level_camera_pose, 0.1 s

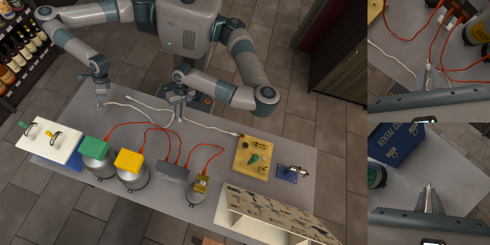R -394 975 584, -24 95 -19, -27 13 96, 15. L 15 947 495, -3 96 -29, -88 -16 -45, 15. Base. Camera 1081, 4 90 44, 100 -4 0
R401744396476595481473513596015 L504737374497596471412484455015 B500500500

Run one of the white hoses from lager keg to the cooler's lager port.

R398742389480595476452512587000 L489730370490595471406482473000
